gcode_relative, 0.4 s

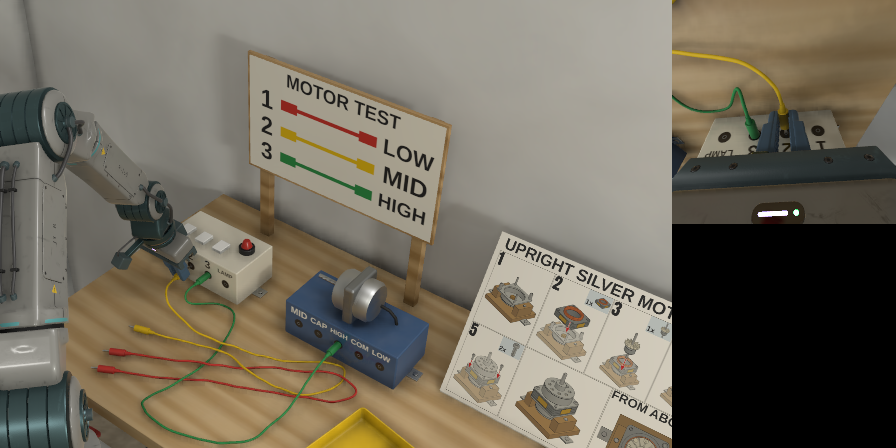R 571 242 827, 35 -1 -94, 2 100 0, 12. Base. Camera -341 -670 1901, 68 42 -60, 56 -83 5

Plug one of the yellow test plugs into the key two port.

G91 G1 X9.7 Y0.1 Z-0.2 A0.0 B0.0 C0.0 S0.0
